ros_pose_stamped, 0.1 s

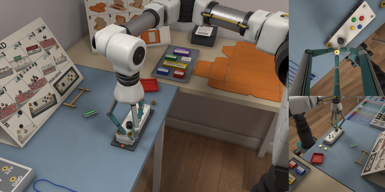R 472 41 855, 0 1 -100, -96 -28 -1, 25, tips 0 -19 199, 16 9 199, -16 9 199. Base. Camera 197 564 1470, 31 -72 -62, -92 -40 1
pose: {position: {x: 0.4719, y: 0.0412, z: 0.8554}, orientation: {x: -0.801, y: 0.599, z: 0.000, w: 0.003}}
gripper: {position: 0.0247}
thumb: {thumb_x: 0.0000, thumb_y: -0.0189, thumb_z: 0.1991}
index: {index_x: 0.0163, index_y: 0.0094, index_z: 0.1995}
middle: {middle_x: -0.0160, middle_y: 0.0093, middle_z: 0.1993}
base: {forward: 0.0000, left: 0.0000, turn_left: 0.000}

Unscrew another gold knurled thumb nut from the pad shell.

pose: {position: {x: 0.4716, y: 0.0415, z: 0.8554}, orientation: {x: -0.530, y: 0.848, z: 0.001, w: -0.001}}
gripper: {position: 0.0248}
thumb: {thumb_x: 0.0000, thumb_y: -0.0190, thumb_z: 0.1991}
index: {index_x: 0.0161, index_y: 0.0090, index_z: 0.1994}
middle: {middle_x: -0.0155, middle_y: 0.0086, middle_z: 0.1992}
base: {forward: -0.0001, left: 0.0001, turn_left: 0.000}
